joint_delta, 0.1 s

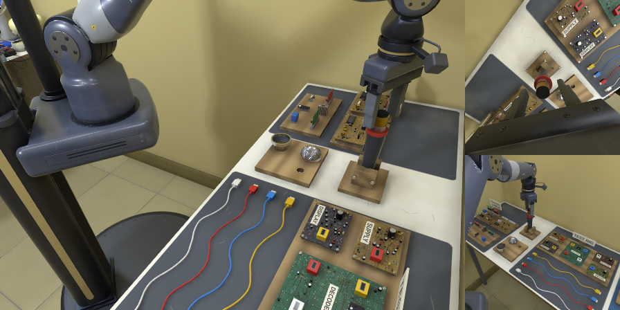R joints 34 62 44 0 74 -135, 579 -349 180, 1 -1 -100, -98 -19 0, 61. Torso joints 527. Base. Camera 131 -755 515, 25 75 -61, 93 -35 -6

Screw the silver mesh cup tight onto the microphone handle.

R500501500500500500507
